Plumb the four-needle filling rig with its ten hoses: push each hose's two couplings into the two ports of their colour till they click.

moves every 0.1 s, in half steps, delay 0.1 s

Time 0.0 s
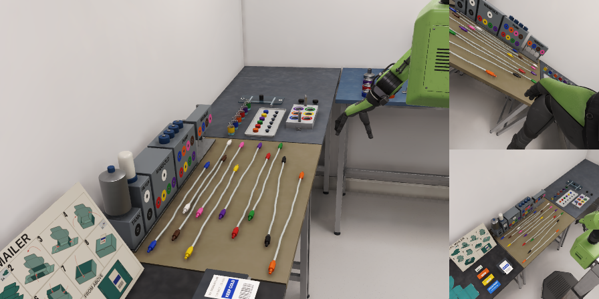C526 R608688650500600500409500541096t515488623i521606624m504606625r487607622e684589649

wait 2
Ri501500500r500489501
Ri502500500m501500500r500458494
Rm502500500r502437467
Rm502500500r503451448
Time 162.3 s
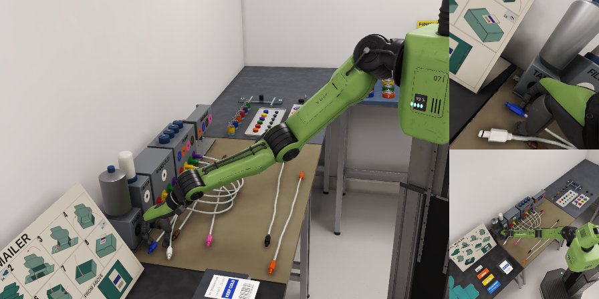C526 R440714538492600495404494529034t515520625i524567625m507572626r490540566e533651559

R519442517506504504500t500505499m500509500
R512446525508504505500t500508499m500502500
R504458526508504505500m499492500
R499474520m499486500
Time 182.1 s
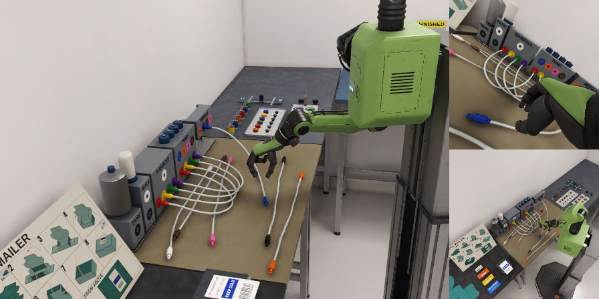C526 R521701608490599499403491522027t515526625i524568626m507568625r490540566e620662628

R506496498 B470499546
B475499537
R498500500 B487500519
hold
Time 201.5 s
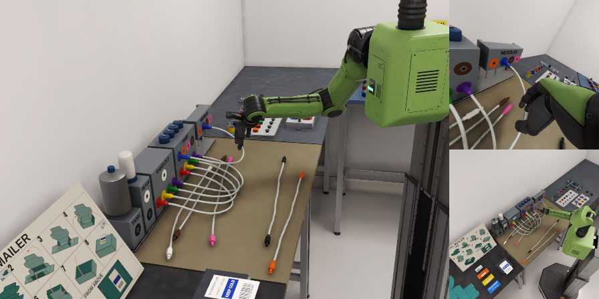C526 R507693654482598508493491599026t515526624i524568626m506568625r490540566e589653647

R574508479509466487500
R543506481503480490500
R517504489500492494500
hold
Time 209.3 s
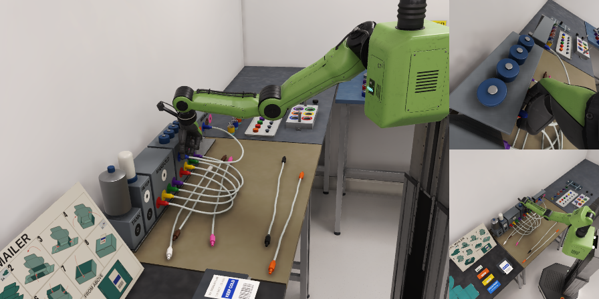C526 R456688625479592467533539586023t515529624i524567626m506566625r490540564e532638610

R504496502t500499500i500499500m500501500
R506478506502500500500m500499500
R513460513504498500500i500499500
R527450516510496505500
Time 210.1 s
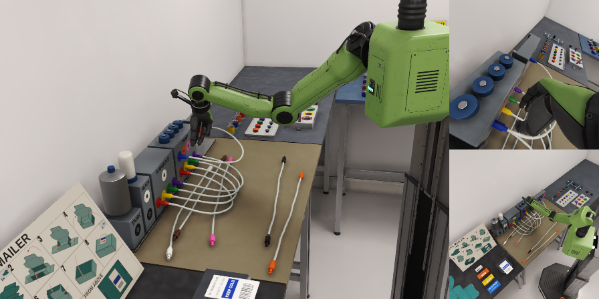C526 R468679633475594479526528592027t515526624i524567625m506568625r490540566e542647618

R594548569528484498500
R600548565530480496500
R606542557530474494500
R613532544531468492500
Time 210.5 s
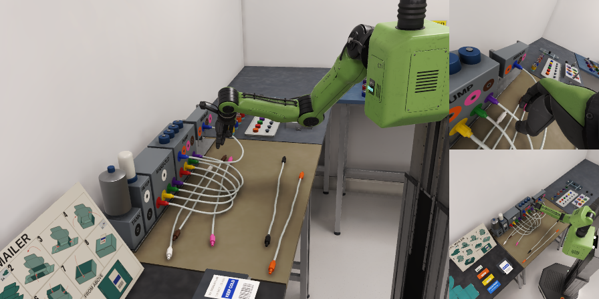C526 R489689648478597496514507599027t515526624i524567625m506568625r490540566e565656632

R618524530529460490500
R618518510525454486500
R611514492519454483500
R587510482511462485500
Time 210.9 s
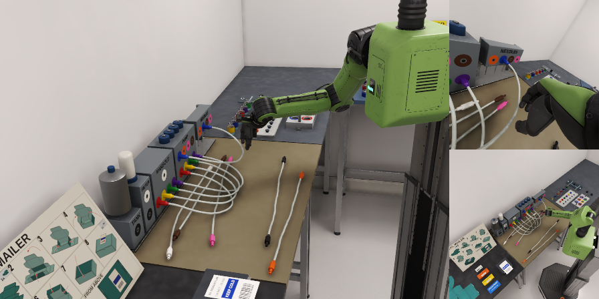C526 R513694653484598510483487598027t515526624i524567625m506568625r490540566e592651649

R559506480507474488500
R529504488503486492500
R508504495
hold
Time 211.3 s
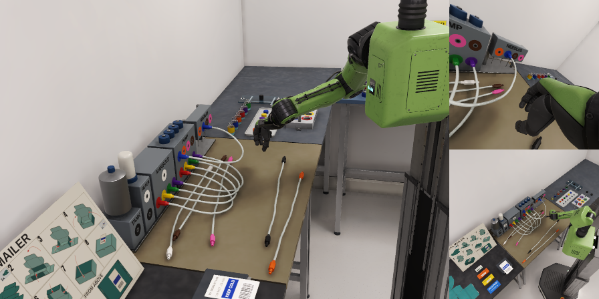C526 R524694650489599513466484593027t515526624i524567625m506568625r490540566e603642657

hold
hold
B495500504
B486500512
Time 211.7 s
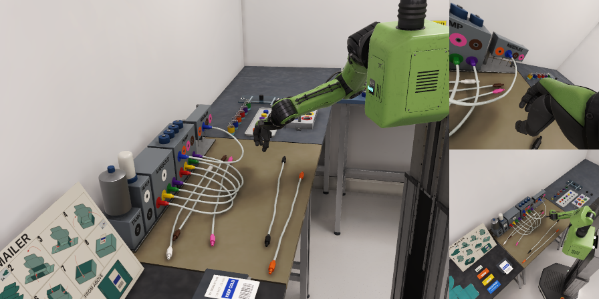C526 R524695650489599512466485593027t515526624i524567625m506568625r490540566e603642657

B475499523
B466499534
R504496498 B457498541
B449498547
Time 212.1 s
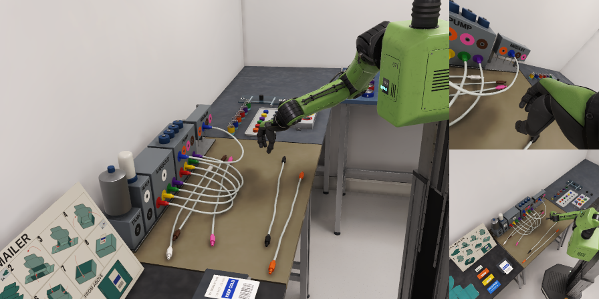C526 R529695646489599512460485590027t515526624i524567625m506568625r490540566e607642657

B442497553
R502500500 B437496557
B433496560
B431495561
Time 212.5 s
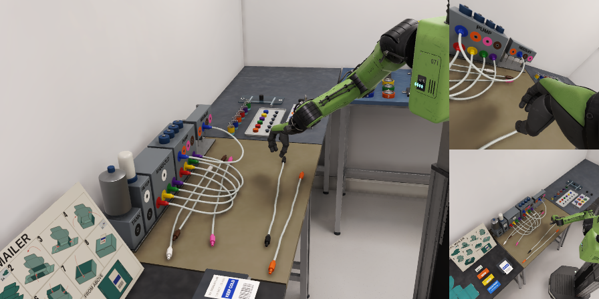C526 R540695635487599509446485583027t515526624i524567625m506568625r490540566e614643659

B430495562
B431495560
B433496556
B437496553
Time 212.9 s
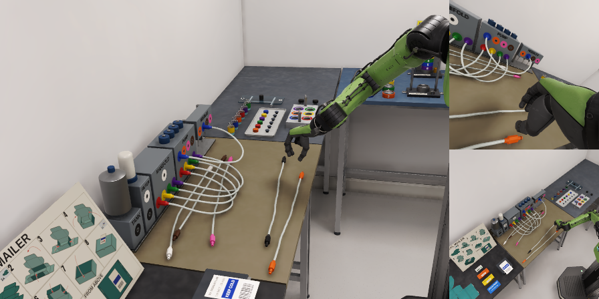C526 R554695626485599507432485572027t515526624i524567625m506568625r490540566e623643663

B442497549
B449497544
B457498537
B466498529
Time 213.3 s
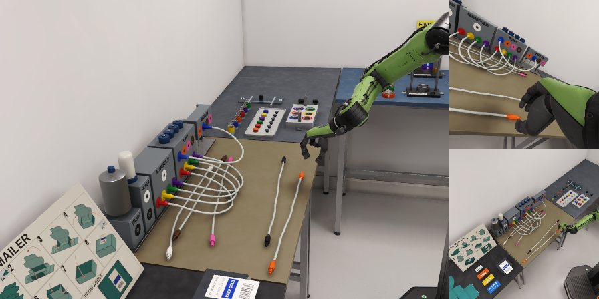C526 R567694621484599505422485561027t515526624i524567625m506568625r490540566e630643667

B475498520
R498502500 B485499511
B496499503
B508499505
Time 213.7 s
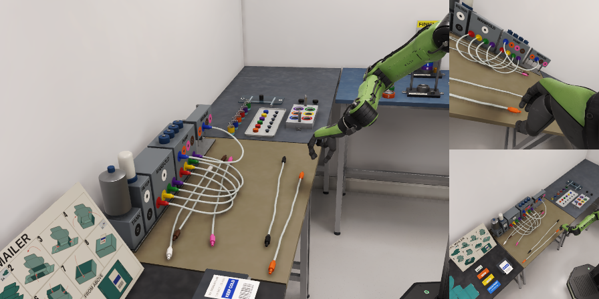C526 R573694620484599504419485557027t515526624i524567625m506568625r490540566e633643670

B520499515
B533500526
B544501536
B553502541
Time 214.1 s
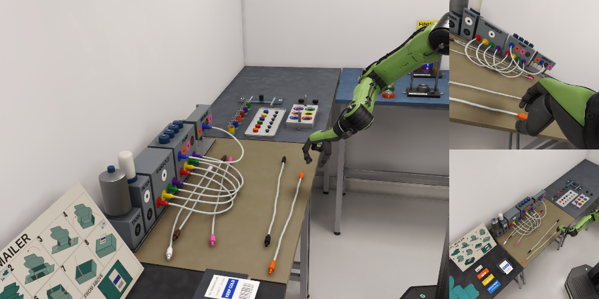C526 R565694609484599503417485554027t515526624i524567625m506568625r490540566e627642663

R496500494500500500500 B559502543
B564503544
B566503545
B566503545
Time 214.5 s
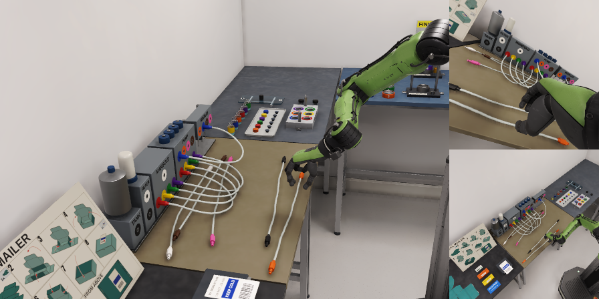C526 R546695572484599501411485544027t515526624i524567625m506568625r490540566e603642636

B562503542
B557503539
B549502533
B540502525
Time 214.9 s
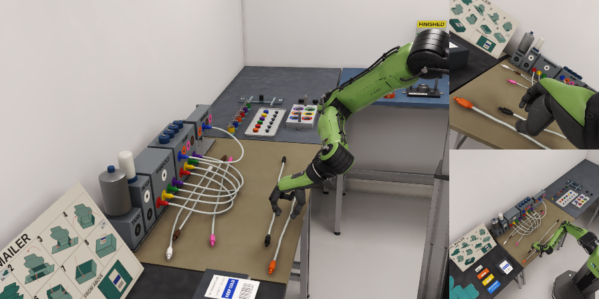C526 R532695533484599499407485533027t515526624i524567625m506568625r490540566e580642602

R504498504 B529501518
R504498506 B516501510
hold
R504498506
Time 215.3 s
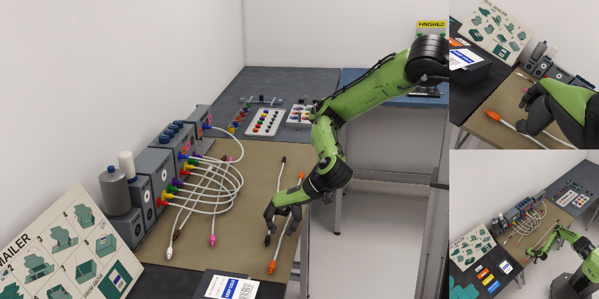C526 R528695517484599499405485529027t515526624i524567625m506568625r490540566e571642585

hold
hold
hold
hold
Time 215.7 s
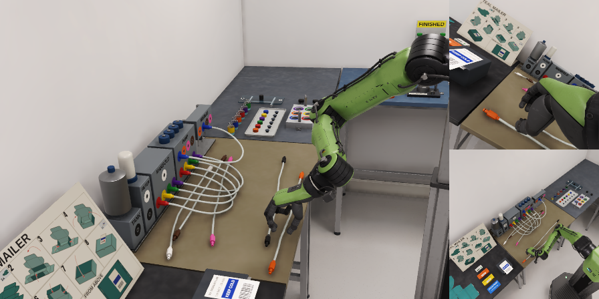C526 R529695519484599498405485529027t515526624i524567625m506568625r490540566e571642586

hold
hold
R495512492498500498500 B500500500
R489526483498500494500
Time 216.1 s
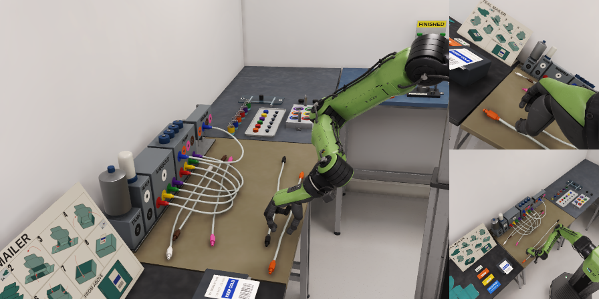C526 R528695519484599498405485529027t515526624i524567625m506568625r490540566e571642586

R487532481498500494500
R491526483498500494500
R497514490
hold
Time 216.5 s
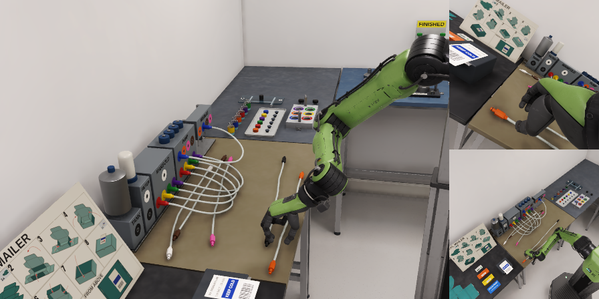C526 R526701515488599497405490529027t515526624i524567625m506568625r490540566e574648582

hold
hold
R487522487498500496500t500502500m500499500
R476544474496498494500t501510498i499496499m500496499r500500498
R474550472497496492500t500504499i500499500m500499500r499500500
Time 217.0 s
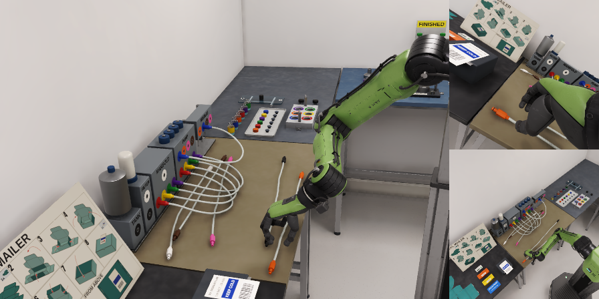C526 R525703514489599496405491529026t515526624i524567625m506568625r490540566e575650580

R480546477496496494500t501511497i499495499m500495498r500500498
R489542487496498494500t499495501i501501501m500501501r500500501
R496534496
R500518500498500498500
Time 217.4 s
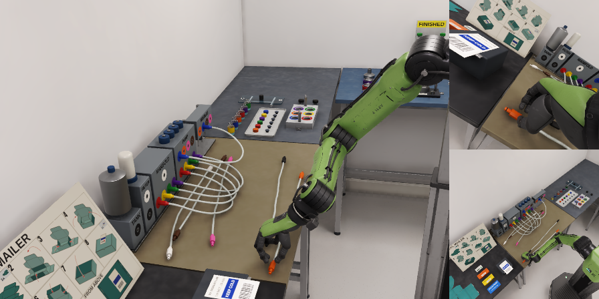C526 R521713509495600494404497527014t516535622i523564625m506564624r490540565e578656573

Rt500497501i500501500
hold
Rt500503500i500495500m500496500
Rt500504500
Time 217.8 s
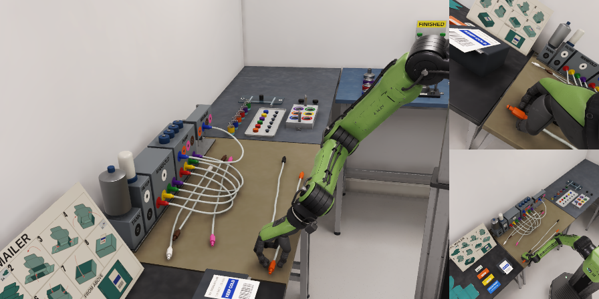C526 R521715509496600493404498527023t515528624i524566625m506566625r490540566e578656573

Rt500505500i500495500m500495500
Ri500494500m500496500
Rt501505500m500496500
Rt501505500m500496500
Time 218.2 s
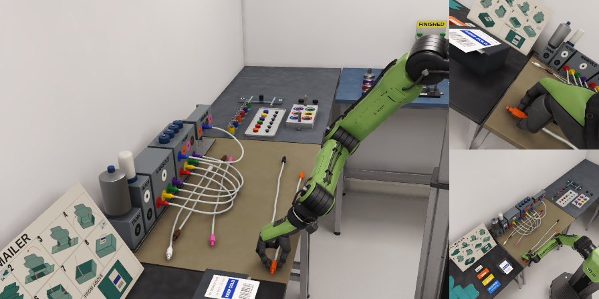C526 R522715508496600493404498527013t514531624i524559626m506560625r490540566e578657573

Rt501500500i499500500m500496501
Ri499500499m500495500
Rt501507498i499495498m500499499
Rt502518495i499491497m499496497r500500498
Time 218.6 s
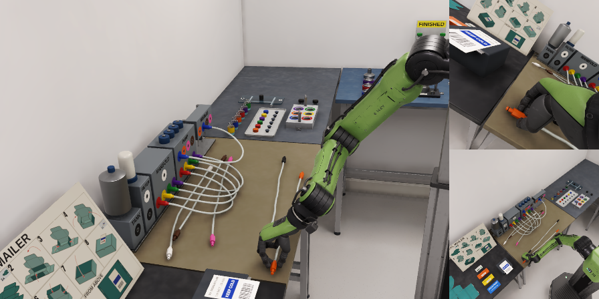C526 R521715508496600493404498527011t514531625i524558625m506556625r490540566e578657573

Rt503527491i498488496m499493496r500500497
Rt503527490i497487495m499490495r500500497
Rr500500497
Rr500500497
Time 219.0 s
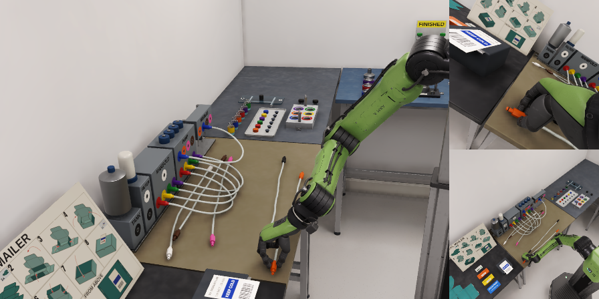C526 R522715508496600493404498527008t514534624i524557625m506556625r490540563e578657573

Ri498486495r500500497
Rr500501497
hold
R496498504t504526490m500489495r500501498
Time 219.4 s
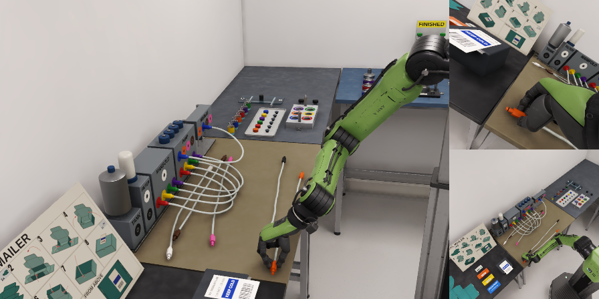C526 R522715508496600493404498527008t514534624i525557626m506556625r490541559e578657573

R496468494502500504500
R498434478499500508500r500501498
R501408452493498510500
R505398430489496509500
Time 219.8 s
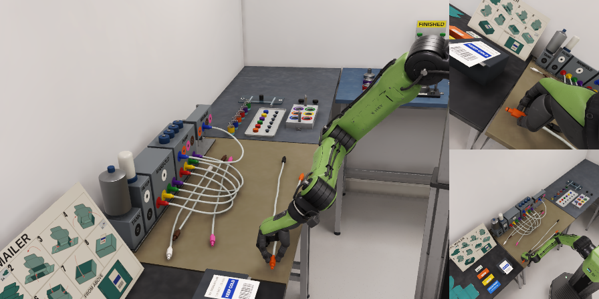C526 R521706505493599492404495527008t514534624i525557626m507556625r490542557e576655572

R506398416483494509500
R506402412480494507500
R506406412480492507500
R508404412478490506500
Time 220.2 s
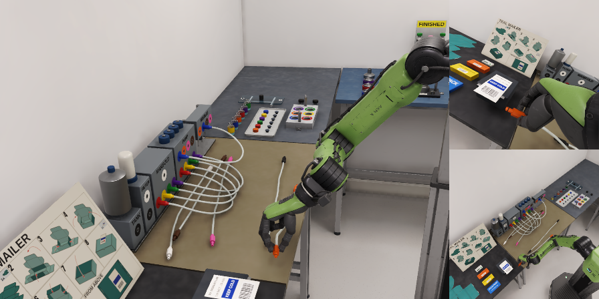C526 R522685487487597479403492524008t514534624i525557626m507557625r490542556e572656563

R512402415478490506500
R515398421478490506500
R517394427477490508500
R519390433477488508500
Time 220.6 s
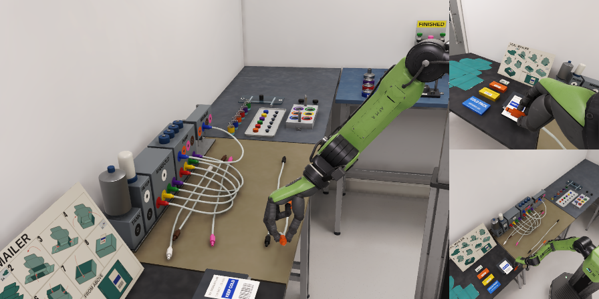C526 R524663469485592463402491518008t514534624i525557626m507557625r490542556e570657549

R520388439477488508500
R524386443477488508500
R527382450475488510500
R529380458475488512500
